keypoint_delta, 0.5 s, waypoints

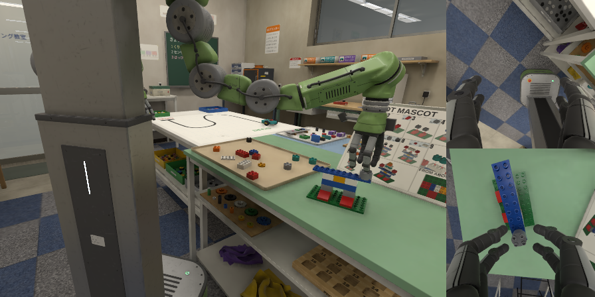R 408 236 634, -1 100 0, 73 1 68, 42, tips 18 -29 147, 18 30 147, -18 29 147, -18 -29 147. L -425 212 1182, 0 100 0, 96 0 -27, 126, tips 18 74 147, 18 -74 147, -18 -74 147, -18 74 147. Base. Camera 369, 0 30 95, 100 -1 0

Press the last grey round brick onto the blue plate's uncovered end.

R406503679493501500506501498t500500500i500500500m500500500r500500500 L499500501501501500501501500 B500500500
